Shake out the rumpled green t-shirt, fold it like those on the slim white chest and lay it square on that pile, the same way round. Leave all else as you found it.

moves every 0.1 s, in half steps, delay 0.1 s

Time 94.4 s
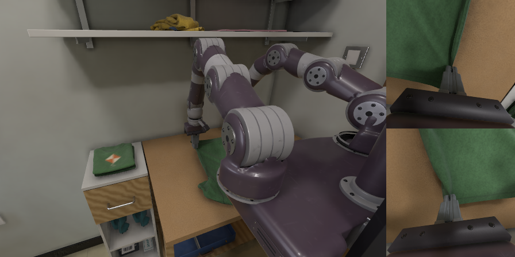C527 R554623467500600500406500465003e579517422 L502624440500600499406500465003e512512396

R489534522 L490532520
R495522515 L493520513
R499510506 L497508505
hold
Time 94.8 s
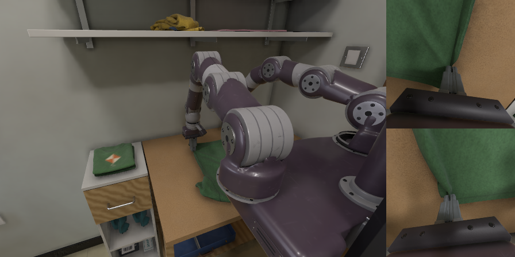C527 R552630471500600500406500465003e578527424 L500631444500600500406500465003e510521398

R500498498
hold
hold
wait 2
R500498500 L502498500
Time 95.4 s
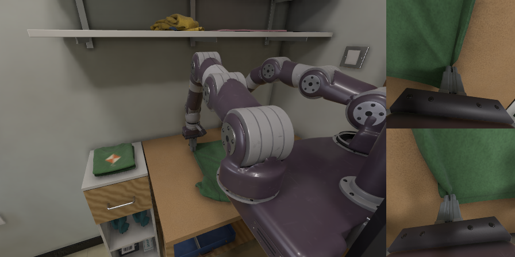C527 R552630471499600501406500465003e578528425 L500631444500600500406500465003e510522398

hold
hold
R502496498
hold
hold
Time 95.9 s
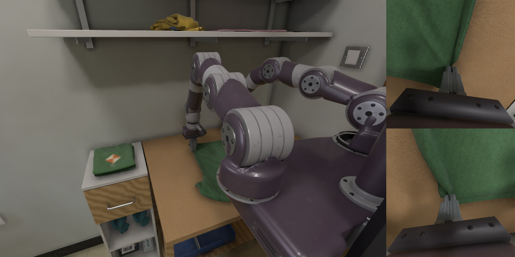C527 R551630472499600501406500465003e578528425 L500631444500600500406500465003e510522399

hold
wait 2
R502506498500498500539 L502506498500498500540
R502512498 L502512498
R502508498500500500500
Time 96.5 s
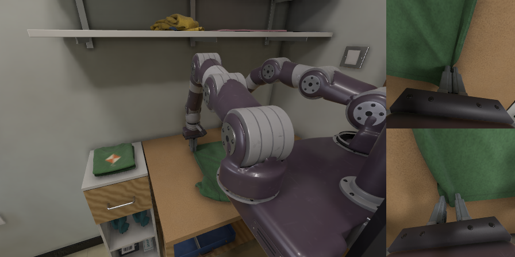C527 R552631472500600500407500464038e578529425 L500632444500600500407500464020e510523399

hold
R503482497 L500484498
R505466497498502498500 L499468496
R508456490498508498500 L499456487500496500500
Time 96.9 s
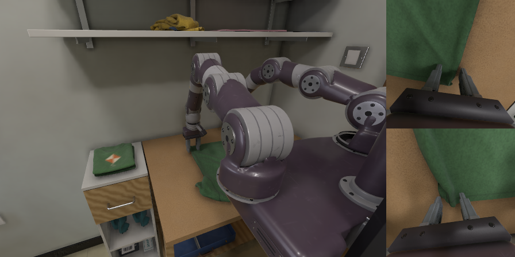C527 R552630472500600500407500464042e578528425 L500631445500600500407500464043e510523399

R514454481500514500500 L500454480500490500500
R525456467500518500500 L501454465500484500500
R534458454500520500500 L504458450500482500500
R543464444498522500500 L509462437498482500500
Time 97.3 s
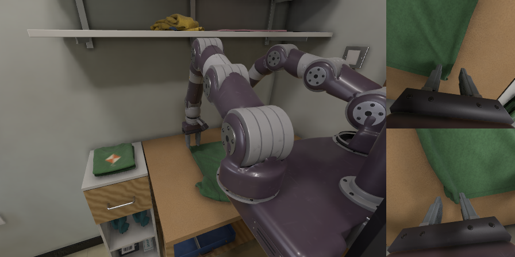C527 R556621467500600500403500475042e580517422 L500621439500600501410500456043e510512395

R548468437498522500500 L511466429498482500500
R548476437498522498500 L511476427498480500500
R546484438498522498500 L513484431498480500500
R543492442498522500500 L512490433498480500500
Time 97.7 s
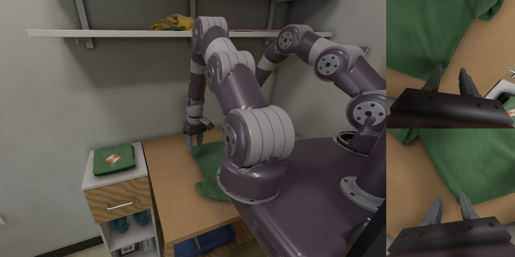C527 R566615454500600500400500492042e585503417 L502615424500600500418500443043e511500389

R541494443500522500500 L511494437500480500500
R541494443500524500500 L511496437500480500500
R541494443498524500500 L512496435498480500500
R541496443498522498500 L512496435498480500500
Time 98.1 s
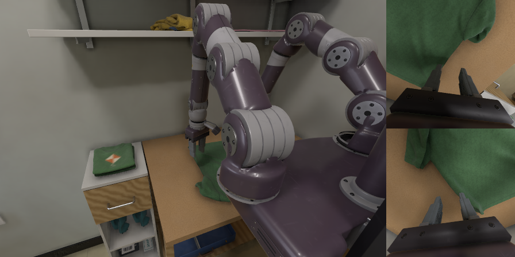C527 R576614440500600500401500511042e590494412 L505614409500600500429500430043e512492383

R539496443500522498500 L514496435498480500500
R539496441500522500500 L513496437500478500500
R539496441498522500500 L514496435500478500500
R539496441498522500500e511484494 L514496433500480500500e500492490
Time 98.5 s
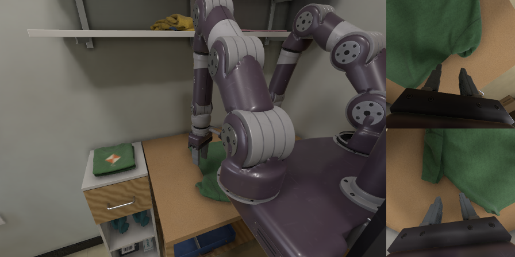C527 R585613427500600500404500528042e593489409 L508614395500600500441500419043e512488379

R539496441500522500500 L516498434498480500500e499490487
R540498439500522500500 L516498434498478500500e502494482
R537498440498520500500e510496490 L516498434500480500500e505496475
R531498449498516500500e506496501 L514498444500484500500e504498480
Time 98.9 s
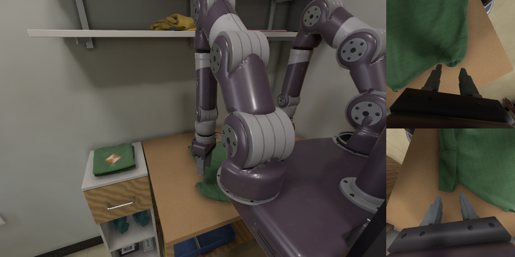C527 R593613415500600500410500543042e596487406 L511613381500600501455500411043e512487375

R522500464500512500500e503500507 L510498461498488500500e502500488
R512500480 L504498480
hold
L500500498
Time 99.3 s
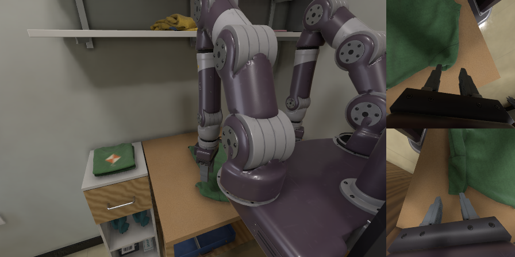C527 R596613410500600500412500548042e597486407 L512613375500600500459500409043e512486374

hold
hold
hold
R498508498500504500500 L498506498500506500500
R499518496500508500500 L497516495502514500500
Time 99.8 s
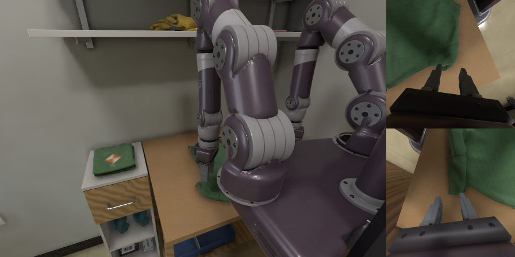C527 R596613410500600500413500549042e597486407 L512614375500600500459500409043e512486374

R499528496500510500500 L493526494502522500500
R499536494500514500500 L493534492500526500500
R499540494500514500500 L495538495500530500500
R499540496502514500500 L495542495500530500500
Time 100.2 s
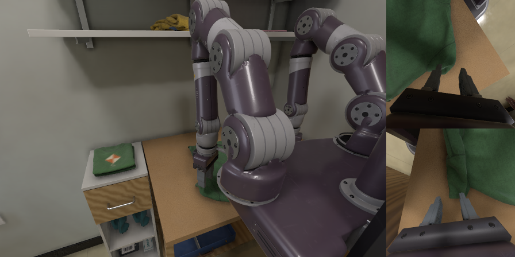C527 R596621409500600499417501556042e595493412 L511620374500600500444500417043e509492378

R500540498502512500500 L497544495502522500500
R500540498500508500500 L499544496502516500500
R500532498500506500500 L498536498500510500500
R500520498 L500526498500504502500
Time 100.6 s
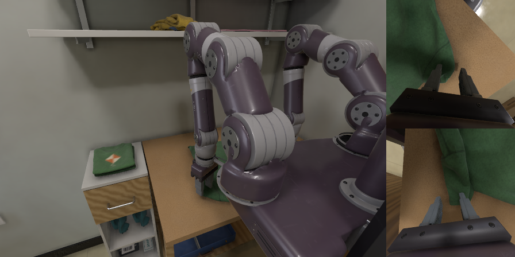C527 R596631409500600499422501563042e592504418 L510631374500600500431500428043e505505385

R500508498502502500500e499510506 L500514498e502514500
hold
hold
R500500498
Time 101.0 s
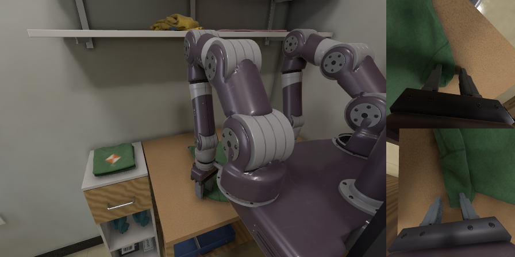C527 R596632409500600500423500564042e591506419 L510633374500600500430500428043e506507385

hold
hold
hold
hold
R500500498 L500502498
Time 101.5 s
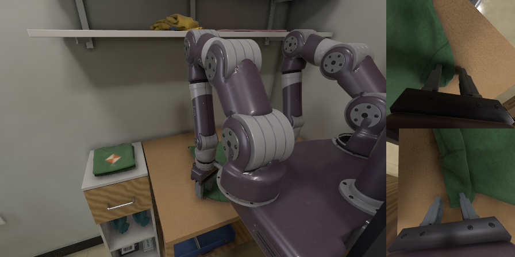C527 R596632409500600500423500564042e591506419 L510633374500600500430500428043e506507385

R500502500
R500502500 L500502498
R502502498 L500502498
R503502497
